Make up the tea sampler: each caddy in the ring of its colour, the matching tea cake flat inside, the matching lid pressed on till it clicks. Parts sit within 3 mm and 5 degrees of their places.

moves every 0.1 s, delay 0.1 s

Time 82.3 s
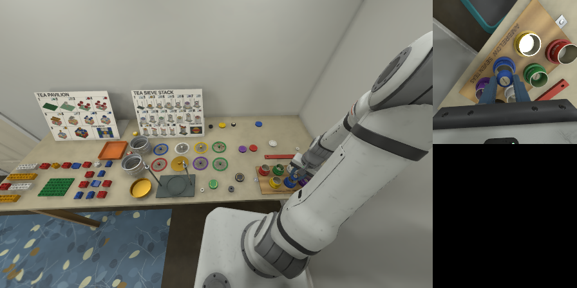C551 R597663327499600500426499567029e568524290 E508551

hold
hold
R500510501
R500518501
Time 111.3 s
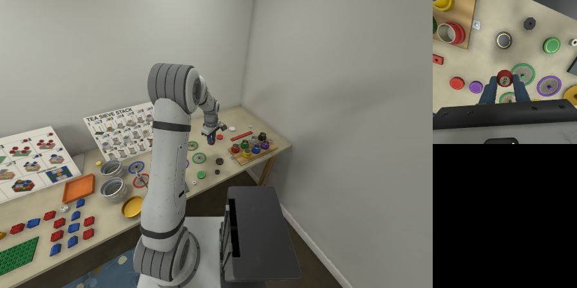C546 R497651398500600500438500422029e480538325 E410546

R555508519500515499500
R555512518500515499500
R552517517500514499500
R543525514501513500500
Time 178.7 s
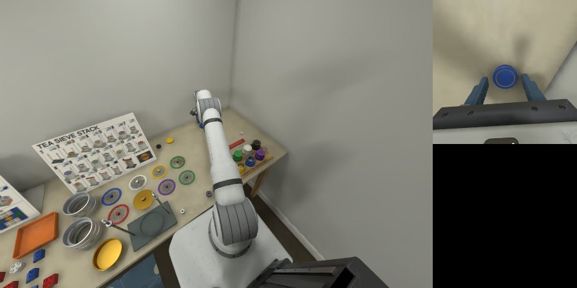C549 R475681456500600500414500551062e494589371 E467548

hold
R501502500
R500500500
R500500500500500500476
hold
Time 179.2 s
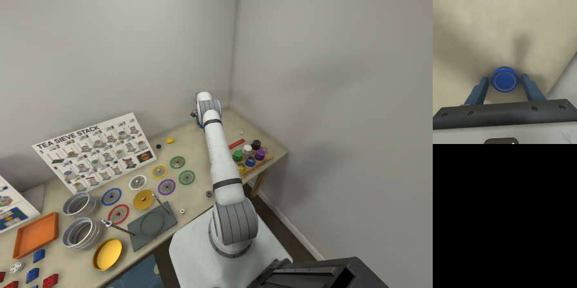C549 R475683457500600500414500551062e493592372 E467548

hold
hold
hold
hold
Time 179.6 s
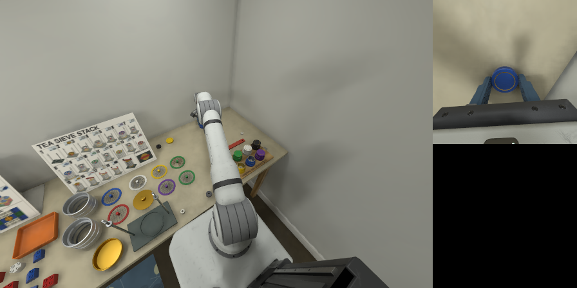C549 R475683457500600500414500551049e493592372 E467548

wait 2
R500488499
R501476498
R507463492
R515460483
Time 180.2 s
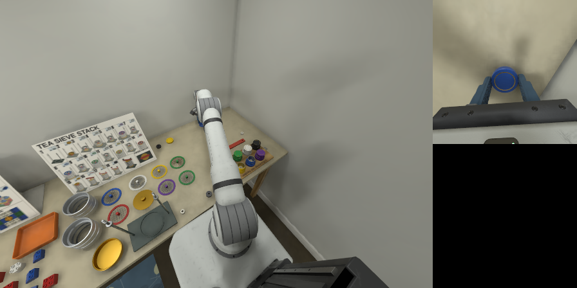C549 R475678456500600500414500551049e494588371 E467548

R525465473
R532475464
R536485460
R537490459
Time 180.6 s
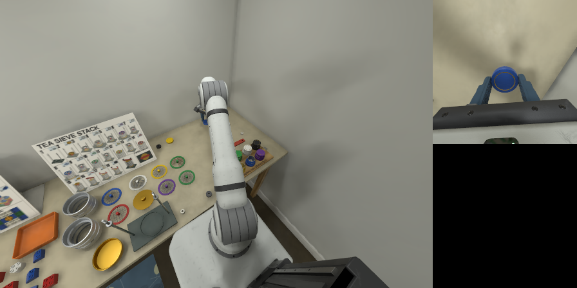C549 R485665445500600501414500551049e499568364 E467548

R538494458
R538497458
R538498457
R538499458
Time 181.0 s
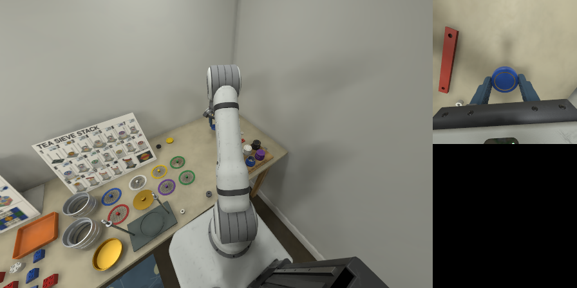C549 R500663428500600501414500551049e506552354 E467548

R538499458
R538499458
R538499458
R538499458
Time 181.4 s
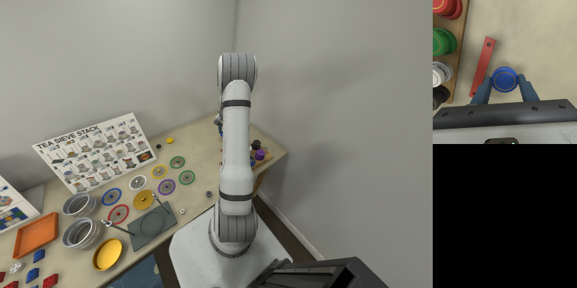C549 R516663411500600500414500551048e514542345 E467548

R537500458
R537500458
R538500458
R538499458
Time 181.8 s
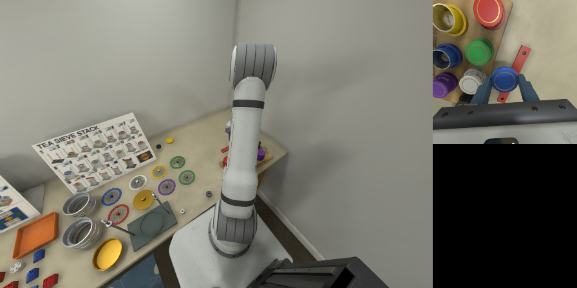C549 R531663395500600500414500551048e521535336 E467548

R538499458
R537499459
R535500462
R530500467
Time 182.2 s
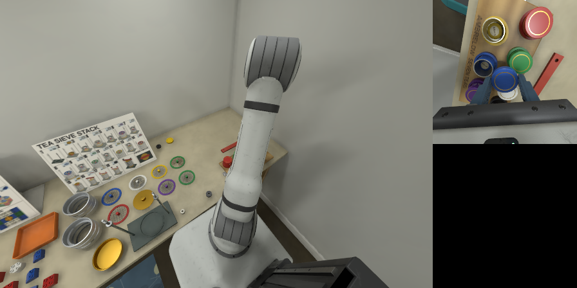C549 R546663378500600500414499551048e529530326 E467548

R518500479
R507500491
hold
hold
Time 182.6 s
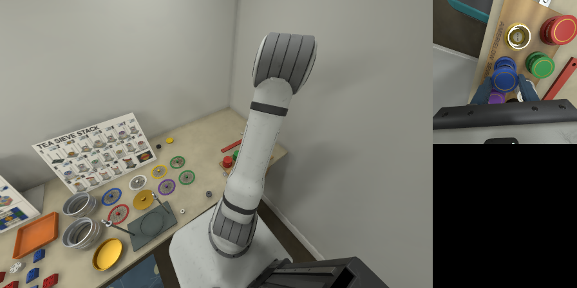C549 R552663371500600500414500551048e532528322 E467548

hold
R500511501500501500500
R500522502
R500524502
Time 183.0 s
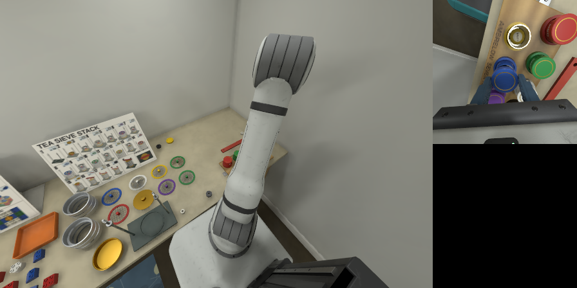C549 R552666371500600500414500551048e533529323 E467548

R500517501
R500512499
R500511499
R500507500
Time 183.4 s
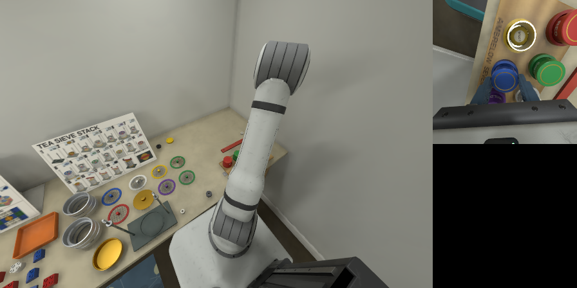C549 R552673371500600500414500551048e535533329 E467548

hold
R500502500
R500500500500500500515
R500500500500500500514
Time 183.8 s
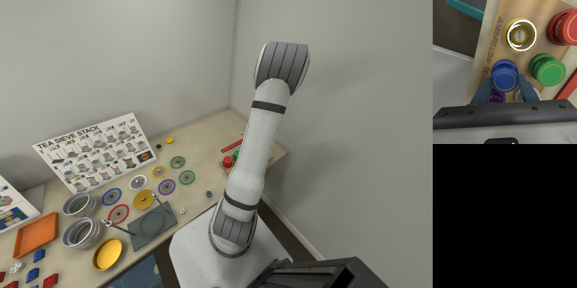C549 R552673371500600500414500551048e535533329 E467548

hold
R500499500
hold
hold
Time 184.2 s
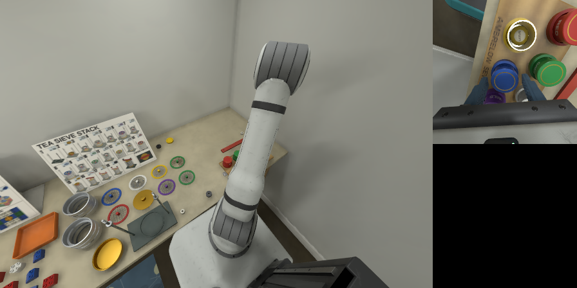C549 R552673371500600500414500551062e535533329 E467548

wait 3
R500490500
R496482501
R478484508500499500500
R458494515500498500500
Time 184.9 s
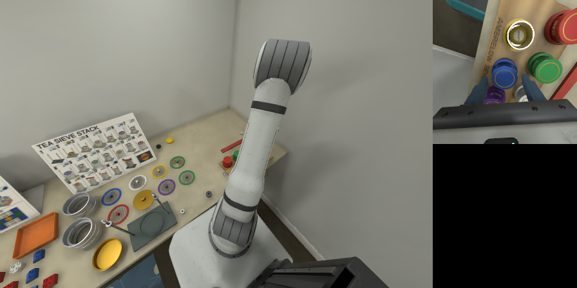C549 R552669371500600500414500551062e534531326 E467548

R446501520500497500500
R443501520500497500500
R443500520500497501500
R443500521500497501500
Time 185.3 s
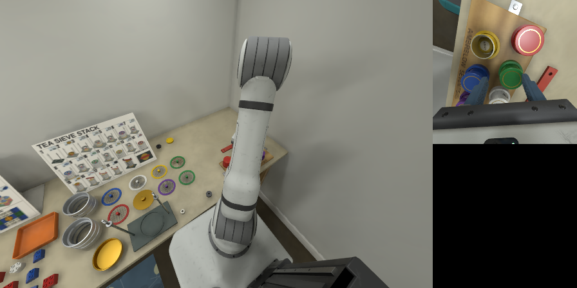C549 R533668378501600500413501548062e524531329 E467548

R444500521500497501500
R443500521500497501500
R443500520500497501500
R443500521500497500500
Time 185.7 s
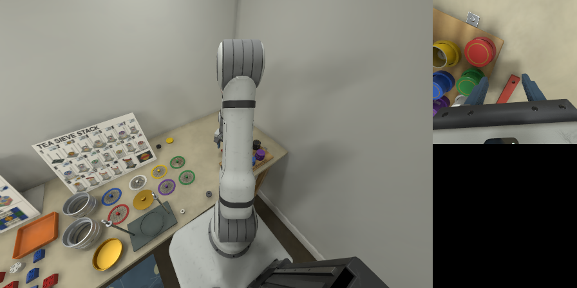C549 R510668386500600500411500545062e512533333 E467548

R443500521500497500500
R443500521500497501500
R444501520500497501500
R444500521501497501500
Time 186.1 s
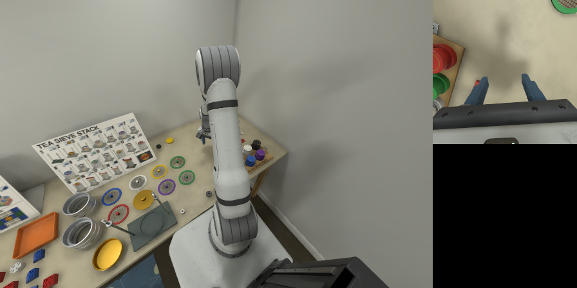C549 R488668394501600499409501541062e500537337 E467548

R443500521501497501500
R443500521500497501500
R444500520500496500500
R444500520
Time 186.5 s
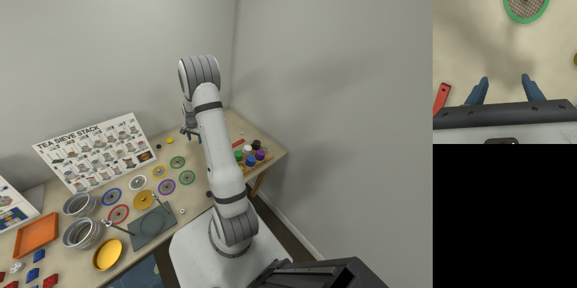C549 R465668403500600500407500537062e489544341 E467548

R443500520500497500500
R443501521500497501500
R444504521500496501500
R446508520501497501500
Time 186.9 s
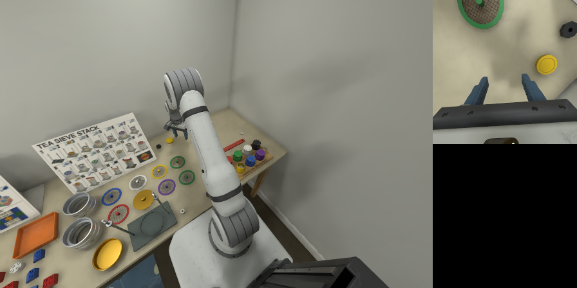C549 R442668411501600499406501533062e477553346 E467548

R453517517501497501500
R462524513
R479519508500499500500
R492508503
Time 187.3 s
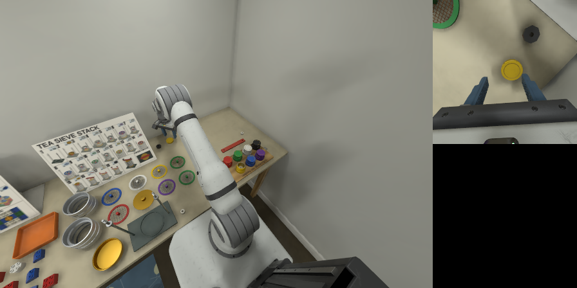C549 R423674418500600500404500529062e466568350 E467548

hold
hold
hold
R500511499
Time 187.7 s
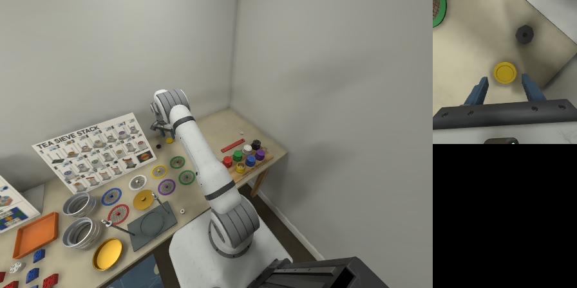C549 R421676419500600500404500529062e465571351 E467548

R500520498500499501500
R500522498
R500514500
R500506500
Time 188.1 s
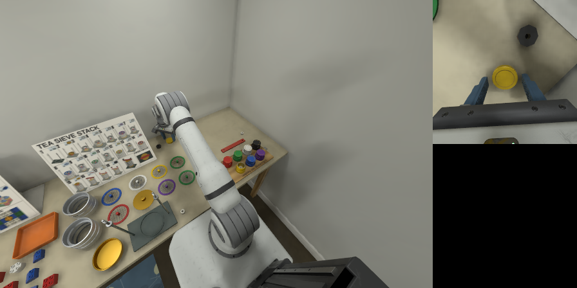C549 R421682418500600500404500528062e464574352 E467548

hold
hold
R501499499500500500476
hold
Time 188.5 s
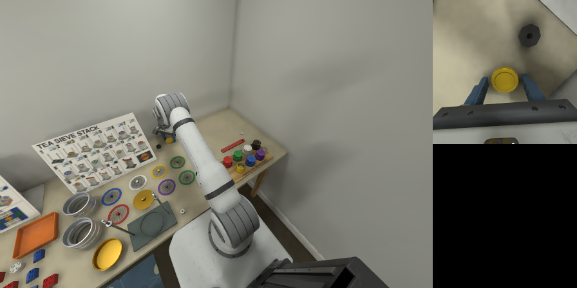C549 R421683418500600500404500528062e464575353 E467548

R500500500
hold
hold
hold
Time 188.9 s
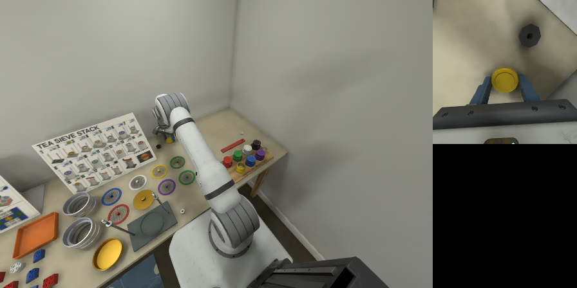C549 R421683418500600500404500528049e464575353 E467548

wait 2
R500489500
R502476499
R510463495
R521459489
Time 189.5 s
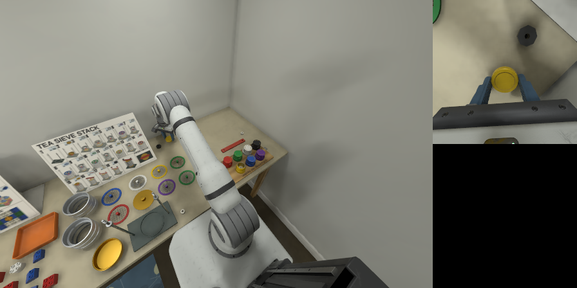C549 R421678418499600500404499528049e465572352 E467548

R534465483
R543475478
R549485475
R551490474
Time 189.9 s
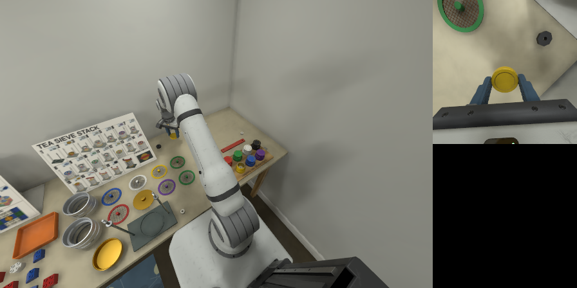C549 R435665411499600500404499528049e473556346 E467548

R551495474
R551497474
R552499474
R552499474
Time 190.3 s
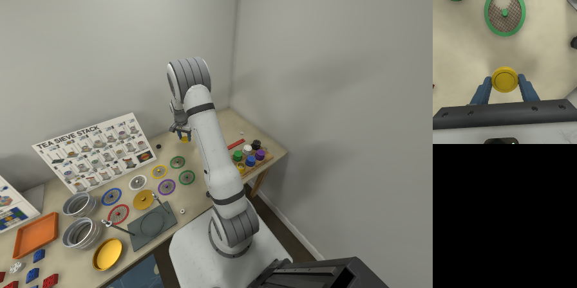C549 R456663400499600500404499528049e484544339 E467548

R551500474
R551500474
R551500473
R551499473
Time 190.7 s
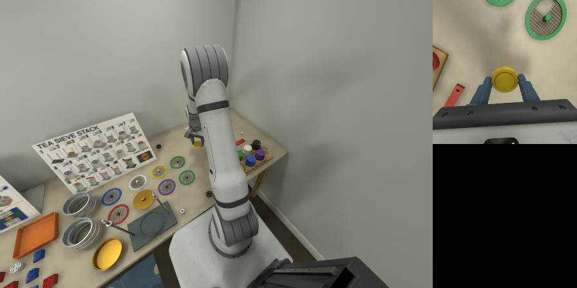C549 R476664390499600500404499528049e495536333 E467548

R551499474
R551500475
R552500474
R551500474
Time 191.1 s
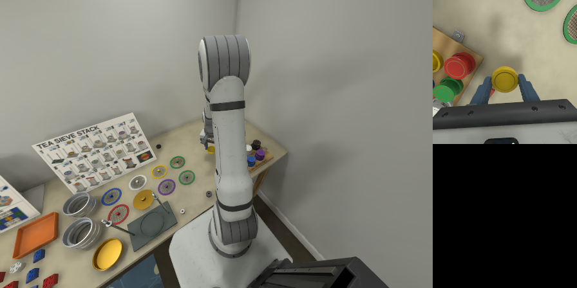C549 R497664380499600500404499528049e505530327 E467548

R551500474
R551500474
R551500474
R551499475
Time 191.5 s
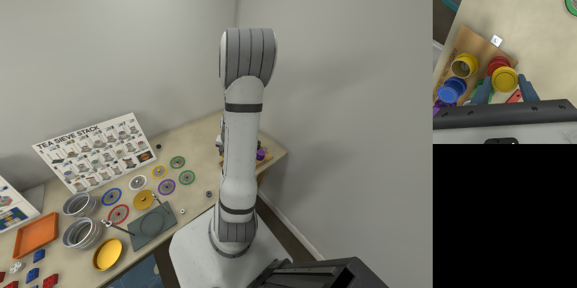C549 R517664369499600500404499528049e515526321 E467548

R548500477
R541500480
R525500487
R510500495
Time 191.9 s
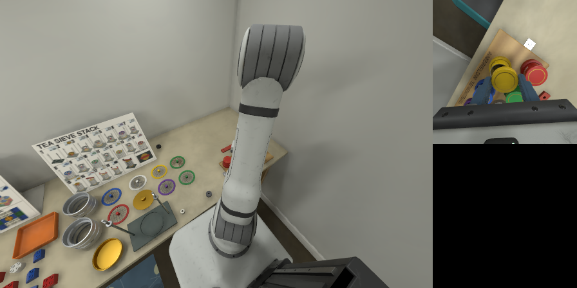C549 R535664360499600500404499528049e523524316 E467548

hold
R500500501
hold
hold
R500510501
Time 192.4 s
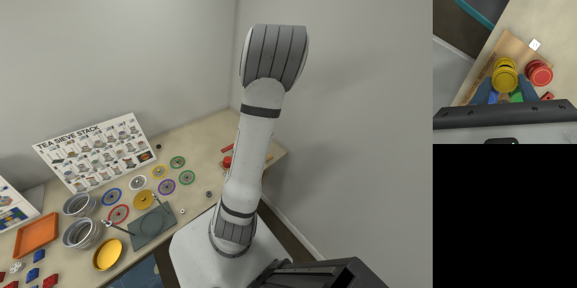C549 R536664360500600500404500528049e524524316 E467548

R500520501501501500500
R500522500
R500516500
R500512499
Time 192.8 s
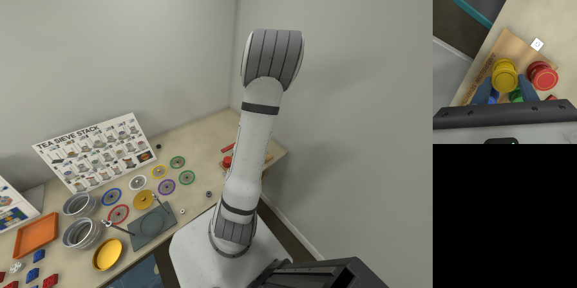C549 R536670360500600500404500529049e526527321 E467548

R500511500
hold
hold
R500502500
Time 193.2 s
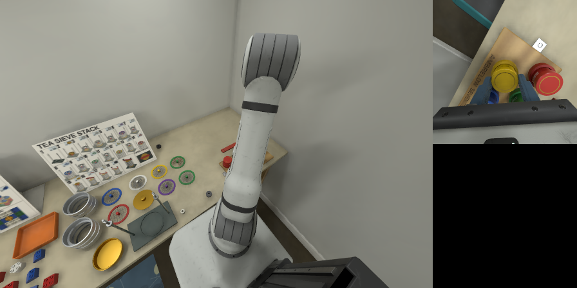C549 R536673360500600501404500529049e527529325 E467548

R500500500499500500514
R500499500500500500513
R500499500500500500500
hold
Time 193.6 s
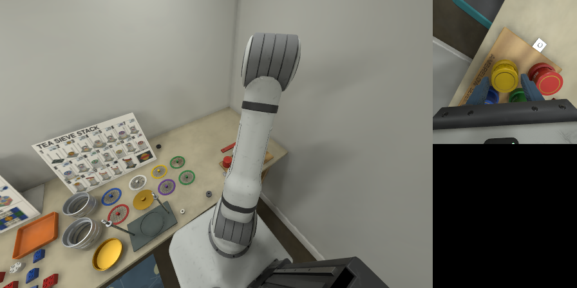C549 R536673360500600500404500529063e527529324 E467548

hold
hold
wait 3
R500490500
R500479500
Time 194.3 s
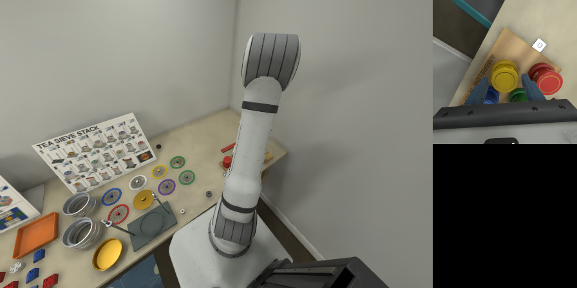C549 R536672360500600500404500529062e527529324 E467548

R500464499
R499456498
R499450496
R498450491
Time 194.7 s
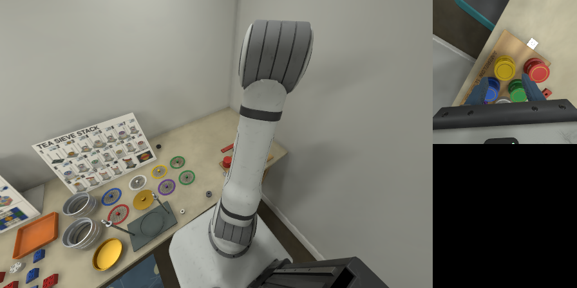C549 R536658359500600501404500529062e523523312 E467548

R496455482
R493464472
R491479464
R490492463
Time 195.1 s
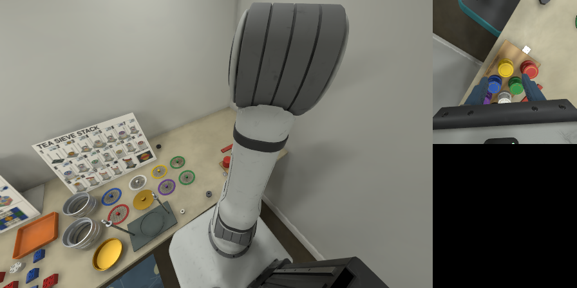C549 R534641351500600501404500529062e518517290 E467548

R493499476
R497500491
hold
hold
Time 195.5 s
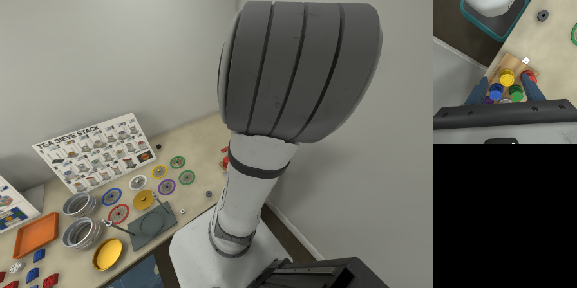C549 R532640343500600501404500529062e515516279 E467548

hold
hold
hold
hold
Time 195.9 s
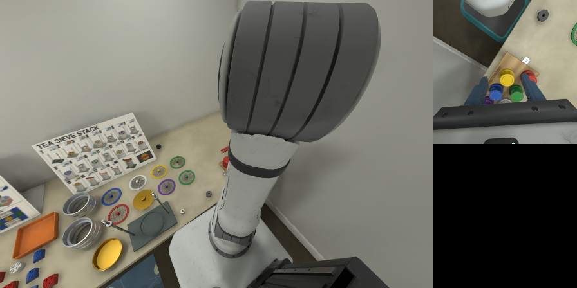C549 R532640343500600500404500529062e515516279 E467548

hold
hold
hold
hold
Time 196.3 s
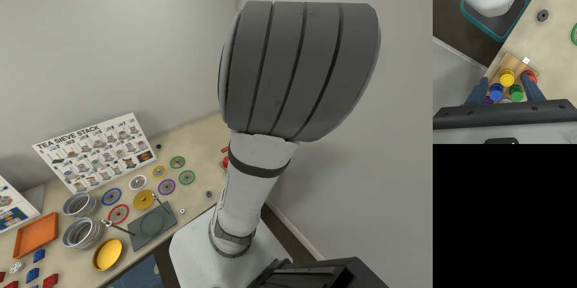C549 R532640343500600500404500529062e515516279 E467548

done
